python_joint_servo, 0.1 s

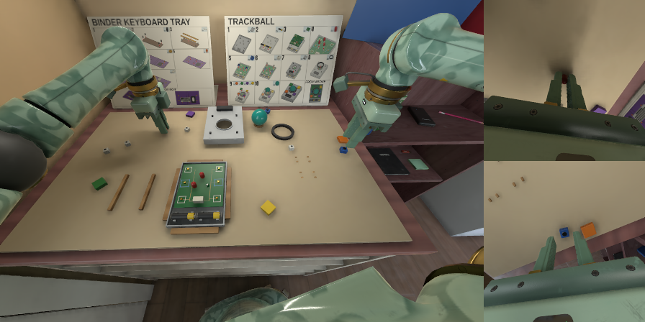R joints 138 80 -115 119 135 -114 13, 439 -391 61, 1 0 -100, 89 -45 1, 31. L joints 100 9 -70 51 117 -125 -21, 668 107 28, 0 0 -100, 97 -25 0, 10. Torso joints 188. Base. Head -16 51. Camera 210 -21 363, 60 -17 -78, -27 -96 0
right.servo_j([2.411, 1.396, -2.002, 2.075, 2.362, -1.992, 0.221])
right.gripper.move(0.031)
left.servo_j([1.741, 0.163, -1.222, 0.891, 2.051, -2.190, -0.368])
left.gripper.move(0.010)
torso.move(0.188)
base.move(0.000, 0.000, 0.000)
head.move(-0.277, 0.893)

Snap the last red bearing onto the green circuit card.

right.servo_j([2.411, 1.397, -2.002, 2.076, 2.362, -1.993, 0.221])
left.servo_j([1.771, 0.171, -1.227, 0.916, 2.105, -2.232, -0.319])
left.gripper.move(0.000)
